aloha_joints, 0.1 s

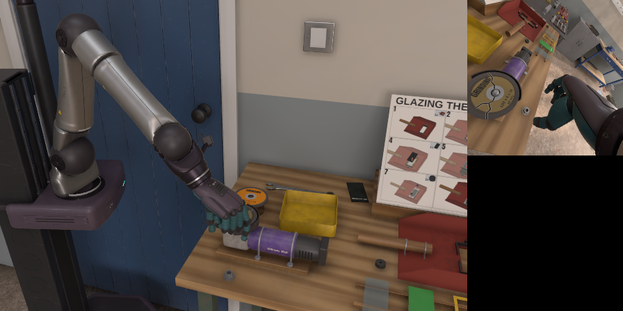R joints 25 18 -12 103 29 27 -37, 505 -257 131, -1 1 -100, 94 -34 -1, 41, tips 15 9 125, 15 86 126, 6 43 74, -10 40 66, -21 39 60. Torso joints 616. Base. Camera 577 -1032 735, -6 88 -47, 100 6 -2
[0.428, 0.310, -0.216, 1.795, 0.512, 0.469, -0.652, 0.43, 0.015, 0.009, 0.125, 0.015, 0.086, 0.126, 0.006, 0.043, 0.074, -0.010, 0.040, 0.066, -0.021, 0.039, 0.060, 0.616, 0.000, 0.000, 0.000]

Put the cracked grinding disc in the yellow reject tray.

[0.005, 0.281, -0.556, 1.826, 0.114, 0.440, 0.085, 0.73, 0.015, -0.012, 0.123, 0.015, 0.104, 0.124, 0.006, 0.043, 0.074, -0.010, 0.041, 0.065, -0.021, 0.039, 0.059, 0.616, 0.000, 0.000, 0.000]
